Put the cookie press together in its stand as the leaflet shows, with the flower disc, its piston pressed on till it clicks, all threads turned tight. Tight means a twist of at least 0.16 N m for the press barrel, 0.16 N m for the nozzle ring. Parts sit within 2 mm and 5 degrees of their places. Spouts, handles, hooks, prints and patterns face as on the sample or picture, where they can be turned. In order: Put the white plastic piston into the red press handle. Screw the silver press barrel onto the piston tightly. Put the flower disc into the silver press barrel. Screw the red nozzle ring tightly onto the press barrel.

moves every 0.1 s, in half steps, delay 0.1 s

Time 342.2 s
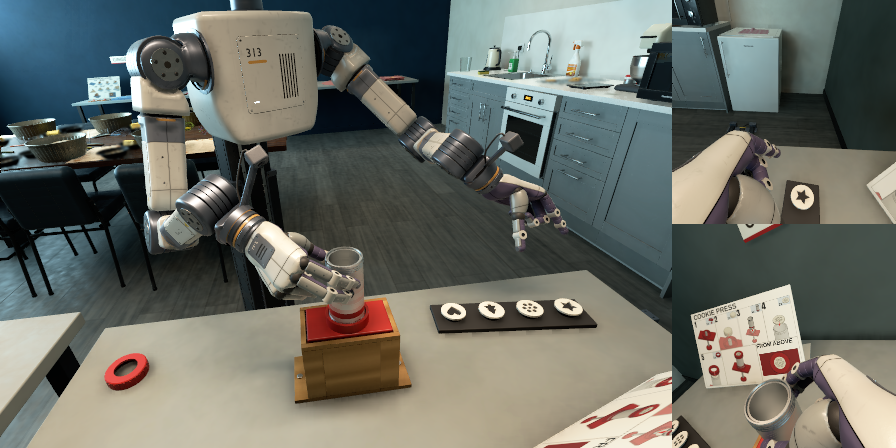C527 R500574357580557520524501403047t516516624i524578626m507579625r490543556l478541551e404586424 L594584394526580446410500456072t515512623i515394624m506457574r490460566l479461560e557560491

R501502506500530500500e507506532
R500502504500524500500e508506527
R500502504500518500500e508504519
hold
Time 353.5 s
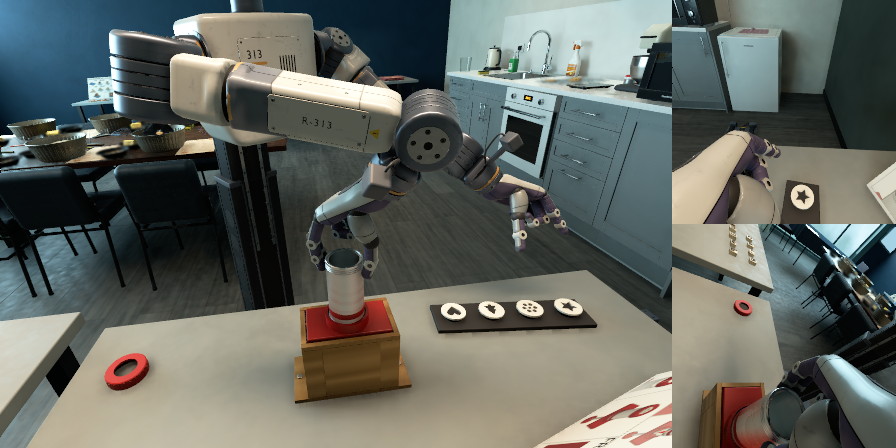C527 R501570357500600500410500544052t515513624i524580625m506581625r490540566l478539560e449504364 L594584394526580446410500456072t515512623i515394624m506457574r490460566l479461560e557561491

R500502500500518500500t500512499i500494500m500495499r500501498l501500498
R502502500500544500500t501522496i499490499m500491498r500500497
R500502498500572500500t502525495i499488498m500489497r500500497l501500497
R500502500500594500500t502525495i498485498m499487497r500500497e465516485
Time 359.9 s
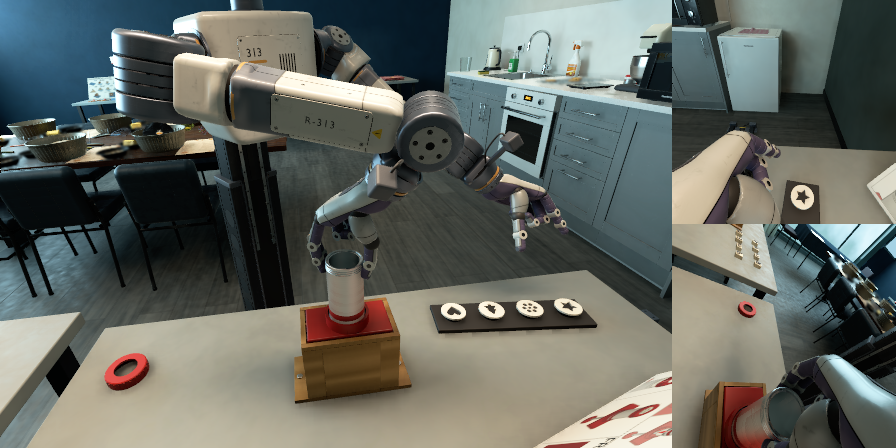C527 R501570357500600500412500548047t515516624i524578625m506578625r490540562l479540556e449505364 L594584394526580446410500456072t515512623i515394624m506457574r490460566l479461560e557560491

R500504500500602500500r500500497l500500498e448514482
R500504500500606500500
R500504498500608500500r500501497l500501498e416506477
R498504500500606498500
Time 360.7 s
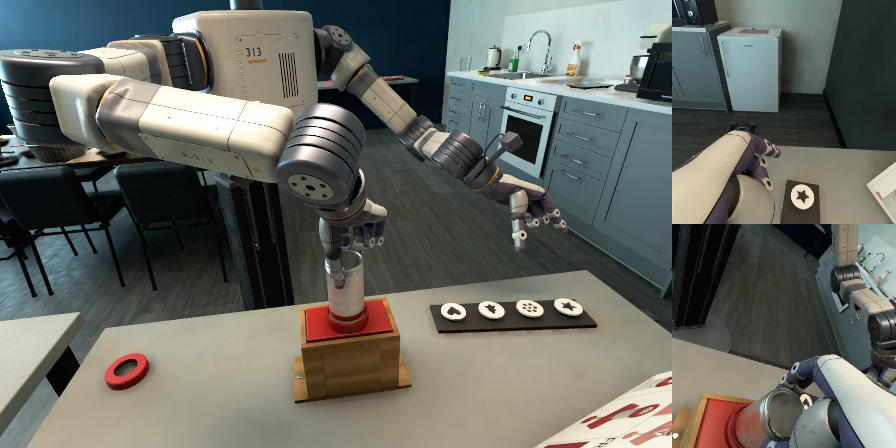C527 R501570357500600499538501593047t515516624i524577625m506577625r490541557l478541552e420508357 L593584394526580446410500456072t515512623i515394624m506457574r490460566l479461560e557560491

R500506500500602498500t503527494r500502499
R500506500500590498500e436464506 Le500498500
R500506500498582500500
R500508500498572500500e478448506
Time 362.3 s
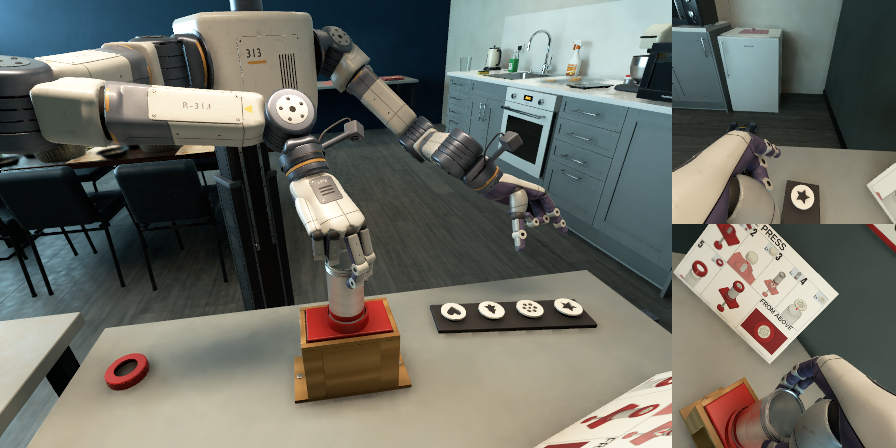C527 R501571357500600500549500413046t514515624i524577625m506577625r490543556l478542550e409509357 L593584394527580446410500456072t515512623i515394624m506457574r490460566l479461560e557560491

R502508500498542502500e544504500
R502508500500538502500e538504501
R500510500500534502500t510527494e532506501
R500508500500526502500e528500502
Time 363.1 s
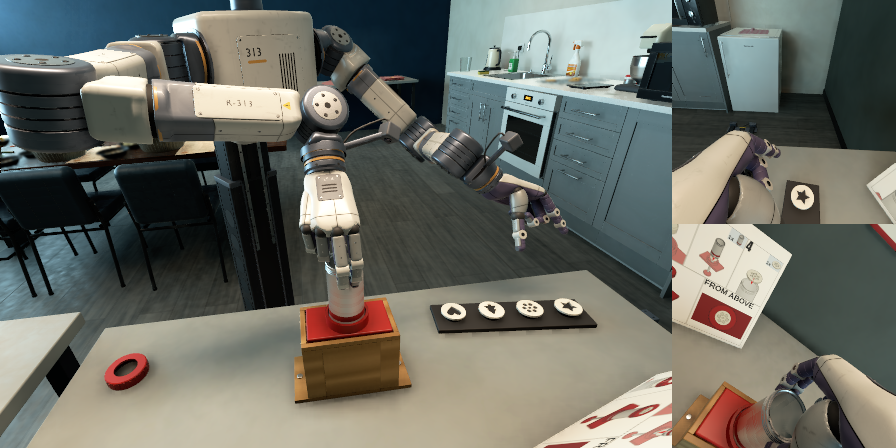C527 R501571357501600500510500400046t511516624i524577625m507578625r490543556l478542550e420509357 L593584394527580446410500456072t515512623i515394624m506457574r490460566l479461560e557560491

Rt509517498i498492499m499492499 L498508498t500491502i500508502
Rt501503500i500499500m500499500 L494526499t500488501i500511501
R500506500t500498500i500502500m500502500 L486550499t500487501i500513501
Rt500496500i500504500m501504500 L480574500t500489500i500511500e482520506
R500502500t501492500i500507500m500507500r500499501l500499501 L478588500t500497500i500504500
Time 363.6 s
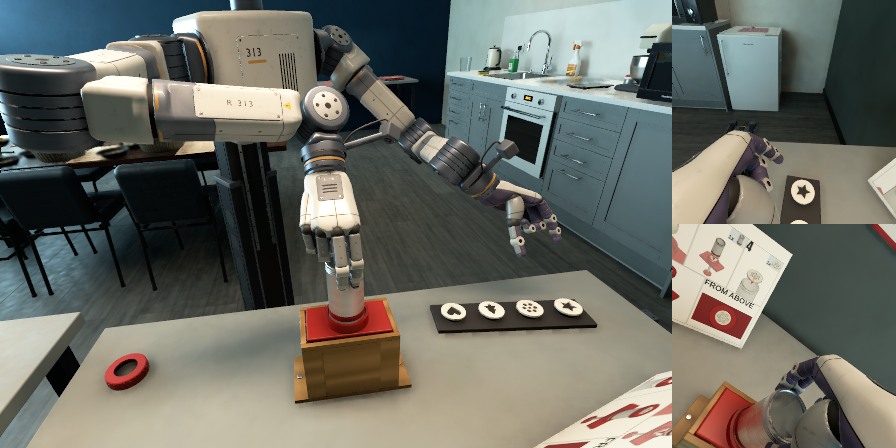C527 R501571358500600500510500400049t511514624i525578625m506579625r490543556l478542550e420509357 L592589394526580446410500456054t515500625i515406625m506457574r490460566l479461560e555562491

Rt502481500i499519500m500519500r500500503l501497503 L482590496t501482500i501519500m500500498r500500498l500500498
R500490500t503484500m500515500r500499504l500499504 L485582491t500497500i500503500m501500500r500500499l501500500
R500472498t503491500i499510500r500498507l500499503 L493560491t501480498i501519498m500500498r500500498l500500498
R500456496l500500505 L497540492t499505499i499493499m500500501r500500501l500500501
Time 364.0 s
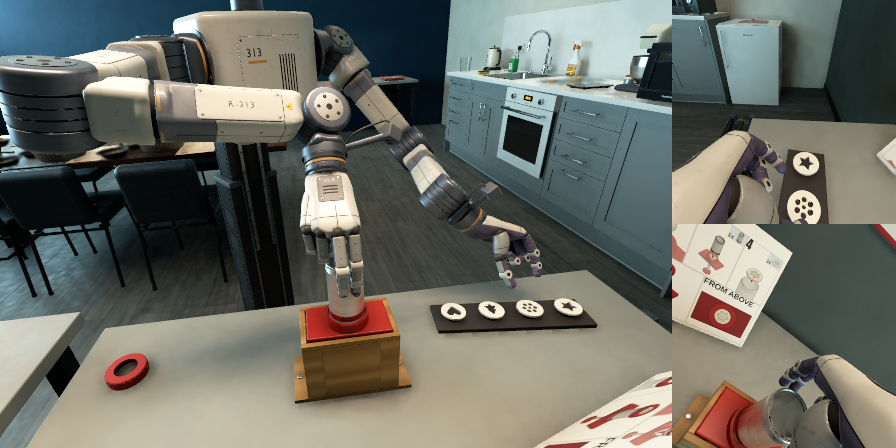C527 R501571358500600500509500400082t513498624i524595626m507596626r490543559l478540553e420509357 L588607393527580446410500456033t516487625i516421626m506457573r490460565l479461559e550567491

R497448492500496500500r500500503 L500520496i499492500
R489448485500488500500r500500502l501500504e468470497 L500506498t499511500
R473452470500476500500r500500502e442470497
R453462462500468500500e414478503
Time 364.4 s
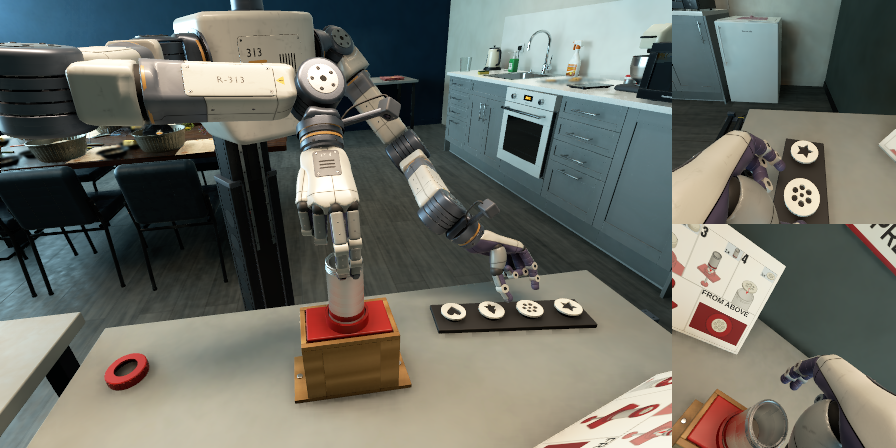C527 R500561356500600500513500401086t515496624i524598626m507597625r490541564l478539558e417504357 L588612392526580446410500456040t515491624i515415625m506457574r490460566l479461560e548567489

R431476466500462500500r500499501e384488510
R416490475500460500500e373494521
R408500484500462500500 Le506496499
R407506490500462500500
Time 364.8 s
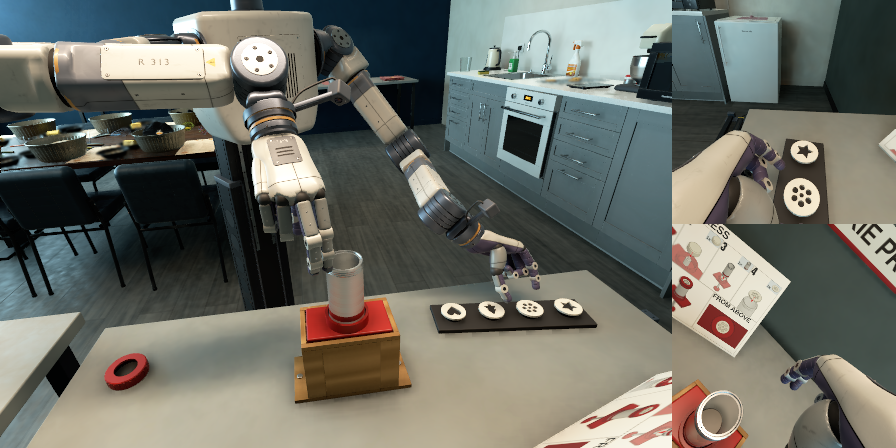C527 R487555349500600500538500408086t515496624i524597626m507597625r490540566l479539559e395501359 L588612392526580446410500456042t515493624i515414626m506457574r490460566l479461560e548568489

R407512494500460500500
R407518496500460500500
R407522498500462500500
R410526500500462500500
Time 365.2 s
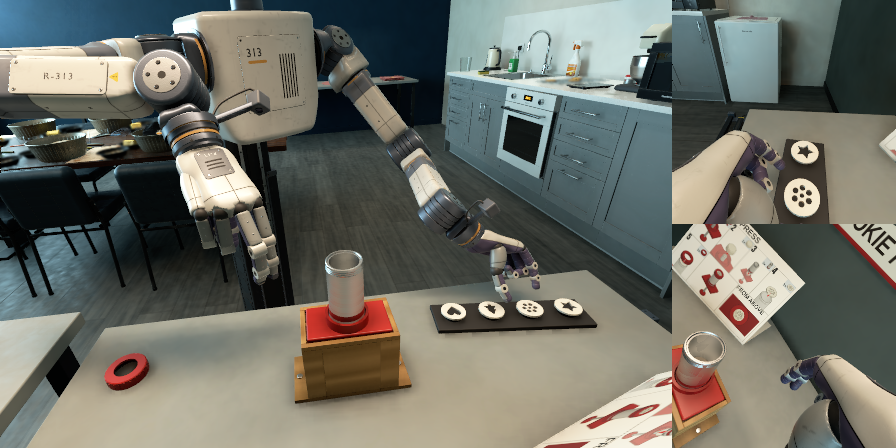C527 R468557347500600500563500422086t515496624i524597626m507597625r490540566l479539559e369503370 L588612392526580446410500456042t515493624i515414626m506457574r490460566l479461560e548567489

R410530504500460500500
R412532506500460500500
R412536506500460500500
R414538505500462500500
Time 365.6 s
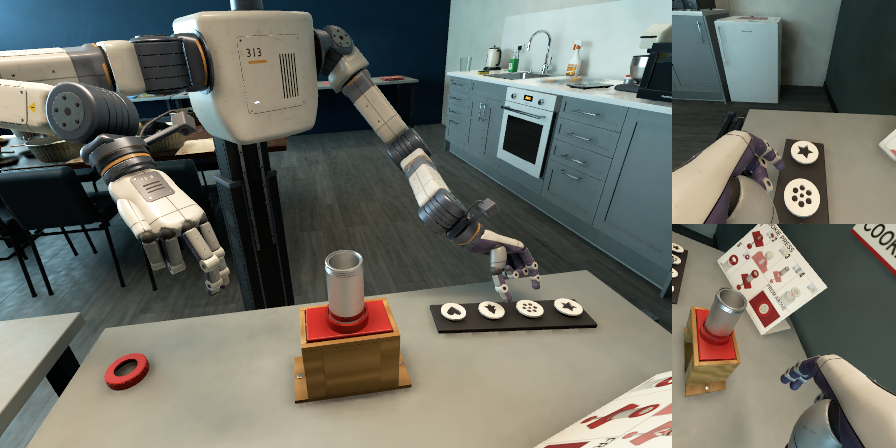C527 R449563348500600500582500443086t515496624i524597626m507597625r490540566l479539559e350504386 L588612392526580446410500456042t515493624i515414626m506457574r490460566l479461560e548567489

R416544507500460500500
R419548511500460502500
R421550513500460502500e473504540
R423554515500460500500e481508532
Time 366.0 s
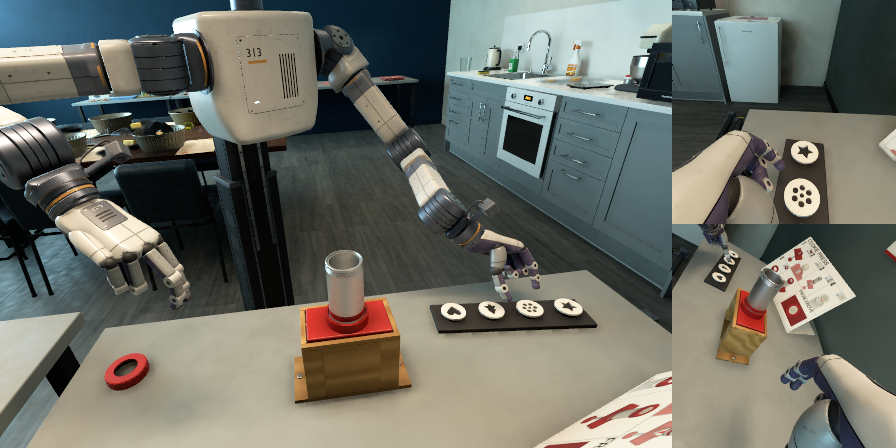C527 R431572350500600500595500467086t515496624i524597626m507597625r490540566l479539559e341502398 L588612392526580446410500456042t515493624i515414626m506457574r490460566l479461560e548567489

R427558514500458500500e488510523 Le500500500
R433562516500460500500e497506510
R439566517500460500500e500508502
R443572519500460500500e504514496
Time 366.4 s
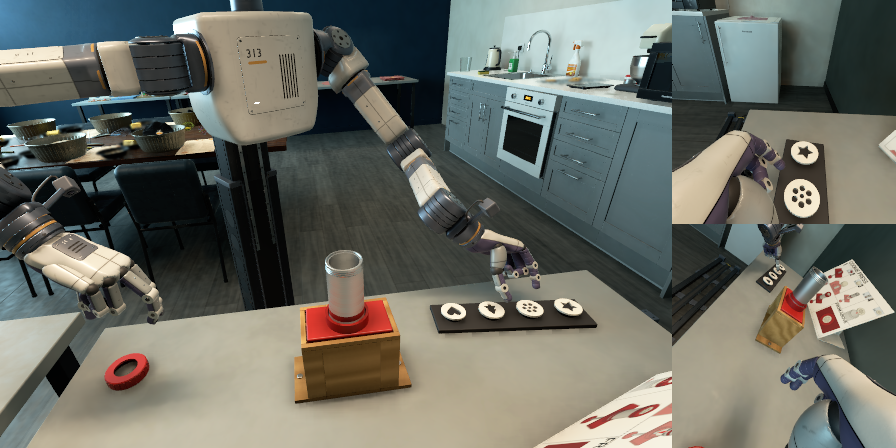C527 R416584353500600500600500495086t515496624i524597626m507597625r490540566l479539559e338504403 L588612392527580446410500456042t515493624i515414626m506457574r490460566l479461560e549567489

R450576520500460500500e509514485
R456578522498460500500e517504468
R464580523498460502500e528494451
R474574522500466502500e533494445
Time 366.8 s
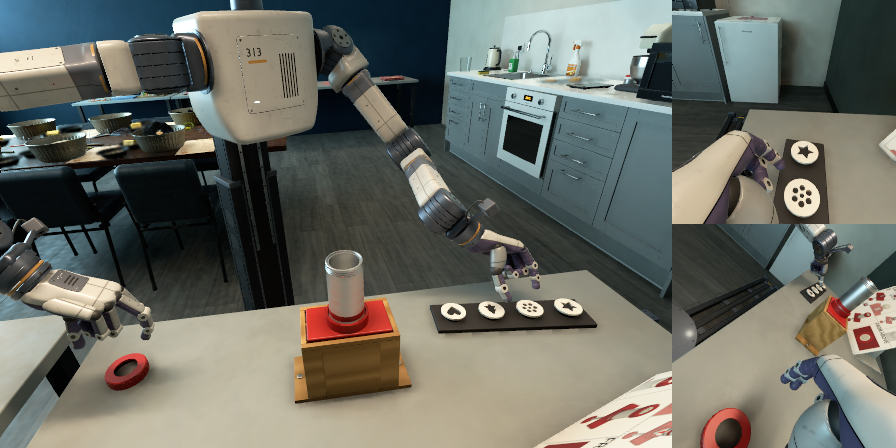C527 R405600358501600500597499524086t515496624i523597626m507597625r490540566l479539559e340506400 L588612392527580446410500456042t515493624i515414626m506457574r490460566l479461560e548567489

R483558517500472500500e532496451
R491540511500482500500
R496518504
R498506502500498500500
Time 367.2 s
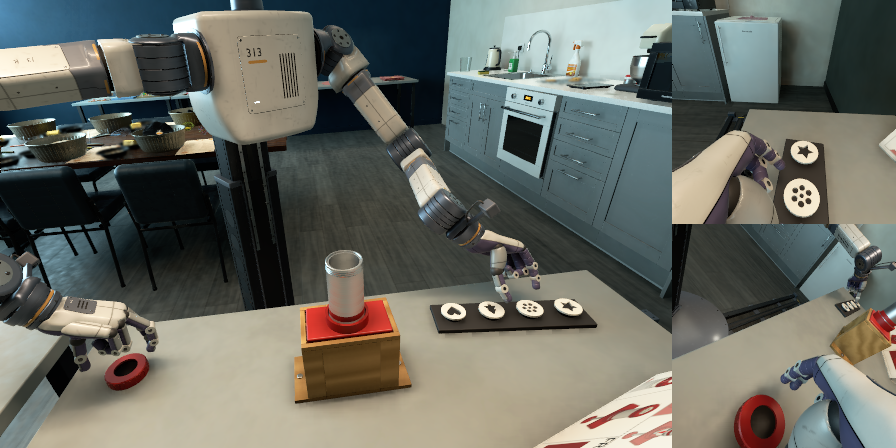C527 R401613361500600500590500543086t515496624i524597626m507597625r490540566l479539559e346505391 L588612392527580446410500456042t515493624i515414626m506457574r490460566l479461560e548567489

hold
hold
R502512500 L505512494
R502526502 L509522487
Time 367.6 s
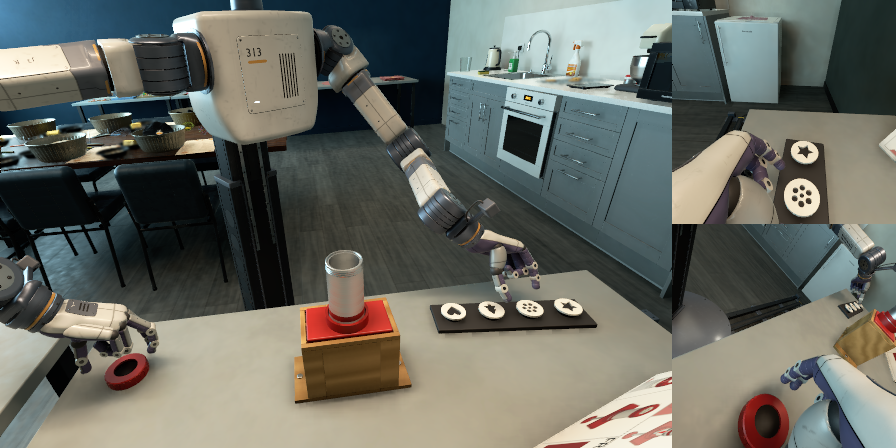C527 R400613362500600500590500544086t515496624i523597626m507597625r490540566l479539559e347505390 L588612392526580446410500456042t515493624i515414626m506457574r490460566l479461560e548567489

R502530500 L511526485
R500528500 L509524485
R500524500 L507520487
R500522502t500505500i500496500m500494500 L505516490t500493500i500505500
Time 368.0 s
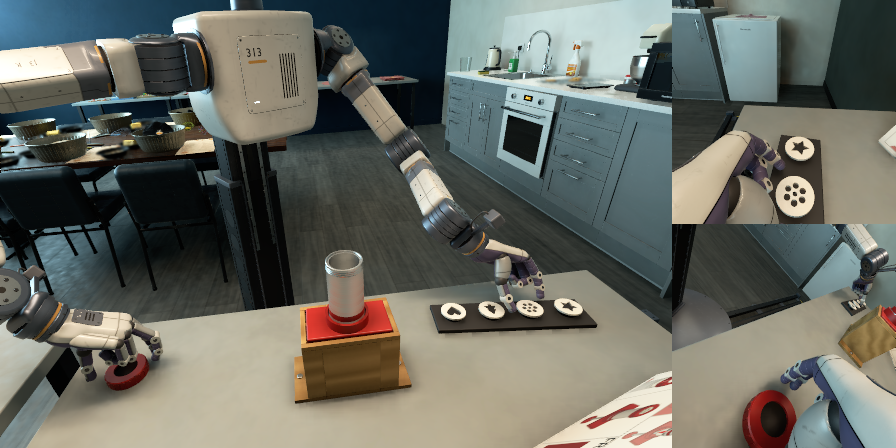C527 R401619362500600500590500544086t515496624i523597626m507597625r490540566l479539559e350506386 L590617389526580446410500456043t515493624i515414626m506457574r490460566l479461560e547567485

R502512500t500512500i500490500m500488500 L503510494t500488500i500511500
R500506500t500511500i500490500m500488500 L502506496t500499500i500507500
Rt500510500i500490500m500495500 Lt501488499i501511499m500500499r500500499l500500499
Rt500503500i500497500m500496500 Lt500498500i500503500m500500501r499500500l501500500
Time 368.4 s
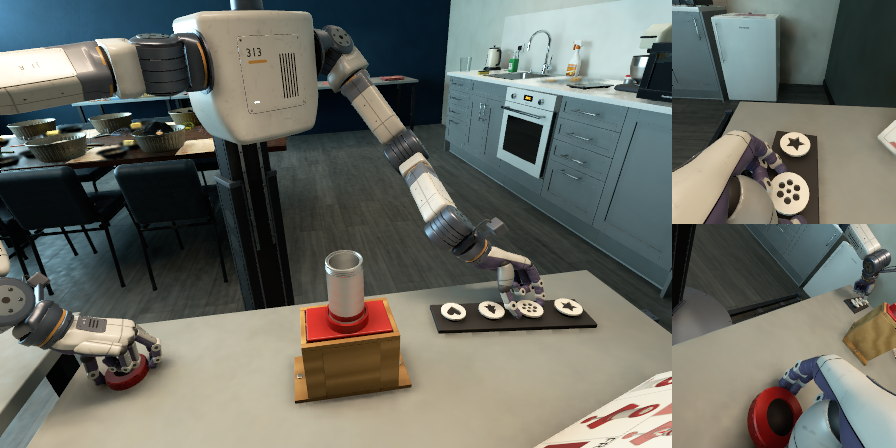C527 R401622362500600500590500544067t515506625i523589626m507587625r490540566l479539559e352507383 L591620387526580446410500456030t515485624i515422626m506457574r490460566l479461560e545566483

Rt500499500i500502500m500499500 Lt500502500i500501500m500500501
Rt501517499i500494500m499491499r500500499l500500499 Lt501487498i501517497m500500499r500500499l500500499
Rt503537493i499483498m499483496r500500497l500500497 Lt503470492i504532490m500500497r500500497l500500497
Rt504550485i498475496m499475493 Lt504463489i505534487m500500497
